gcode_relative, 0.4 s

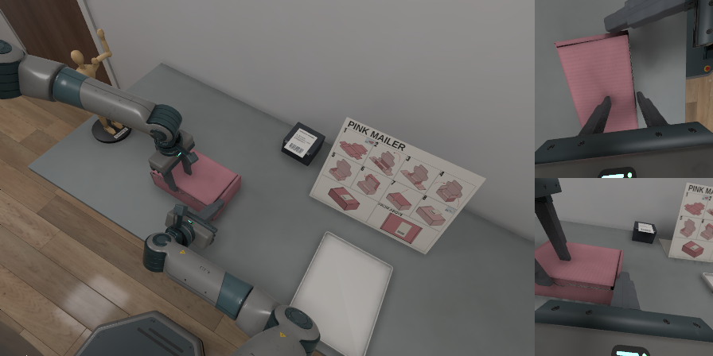R 583 -26 91, 87 -2 -49, -3 -100 -1, 0. L 590 122 97, 3 0 -100, -100 3 -3, 61. Base. Camera 239 -290 918, 51 19 -84, 48 -87 10

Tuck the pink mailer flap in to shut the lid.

T2 G91 G1 X-1.8 Y-0.3 Z-6.1 A-0.1 B3.3 C0.0 S59.8
